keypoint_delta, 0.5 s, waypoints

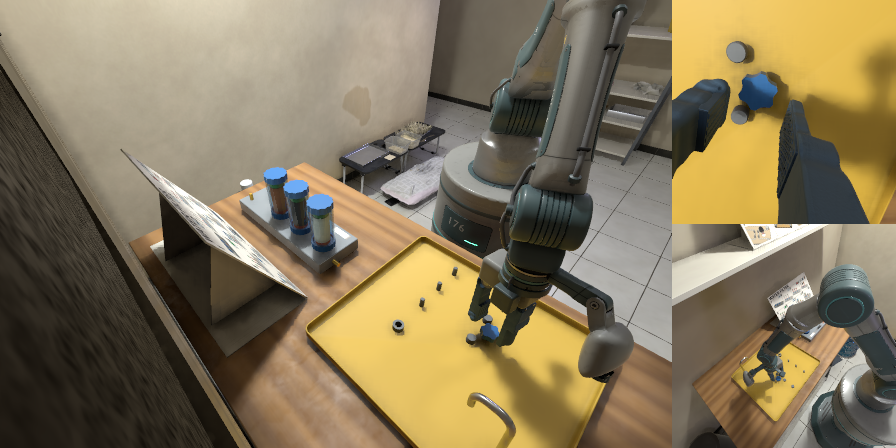R 264 517 313, 3 100 -6, 49 -6 -87, 43. Base. Camera 569, -3 64 77, 100 4 0

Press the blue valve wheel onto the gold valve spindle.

R498501502500501499500501499 B500500500
